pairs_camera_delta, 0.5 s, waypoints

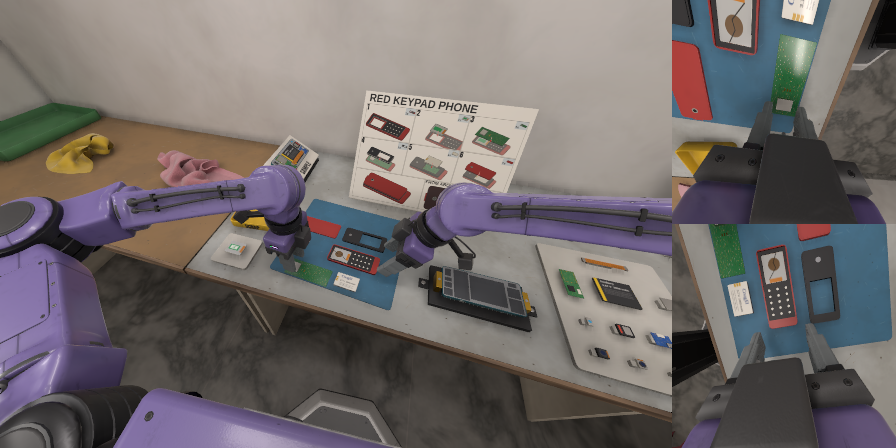R 119 76 536, -41 49 77, 35 -70 62, 60. L -98 81 552, 0 67 74, -36 69 -63, 33. Base. Head 11 48. Camera 504, 0 -67 -75

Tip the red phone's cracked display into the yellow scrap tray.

R: position x=-28 y=+0 z=+16 rotation rx=+1.4 ry=-2.9 rz=+2.6 | L: position x=+17 y=-111 z=-37 rotation rx=-0.1 ry=-2.1 rz=-2.5 grip=+12 | base forward=+0 left=+0 turn_left=+0.0 | head pan=-0.2 tilt=-0.1
